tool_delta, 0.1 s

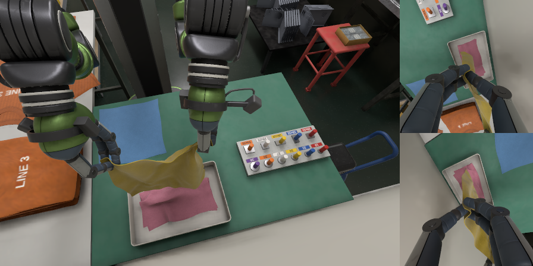R -179 373 128, 17 98 -13, 8 11 99, 0, tips 0 -4 146, 12 4 146, -12 5 148. L 15 374 176, 3 99 -12, -15 -12 -98, 0, tips 0 6 146, 12 -3 147, -12 -4 147. Base. Camera 707, 0 89 46, 100 0 0

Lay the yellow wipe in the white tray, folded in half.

R501501504t500517492i500489495m500485493 L501500504501502500500t500484491i500513493m500512494 B500500500
